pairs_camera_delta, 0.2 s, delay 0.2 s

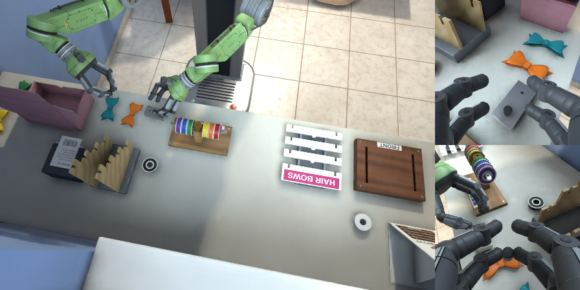R -364 -184 945, 64 65 41, -58 76 -30, 9, tips 19 -13 147, 18 13 147, -18 13 147, -18 -13 147. L -224 -148 1046, -74 47 47, -34 -88 34, 42, tips 18 29 147, 18 -29 147, -18 -29 147, -18 30 147. Base. Camera 1013, 1 -36 -93

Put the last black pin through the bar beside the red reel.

R: position x=+0 y=+0 z=+0 rotation rx=+0.0 ry=-0.1 rz=+0.0 grip=+1 thumb thumb_x=+0 thumb_y=+0 thumb_z=+0 index index_x=+0 index_y=+0 index_z=+0 middle middle_x=+0 middle_y=-6 middle_z=-2 ring ring_x=+0 ring_y=+5 ring_z=-3 | L: position x=-4 y=+5 z=+12 rotation rx=+0.0 ry=+0.2 rz=+0.4 grip=-24 thumb thumb_x=+0 thumb_y=-13 thumb_z=+0 index index_x=+0 index_y=+13 index_z=+0 middle middle_x=+0 middle_y=+13 middle_z=+0 ring ring_x=+0 ring_y=-13 ring_z=+0 | base forward=+0 left=+0 turn_left=+0.0
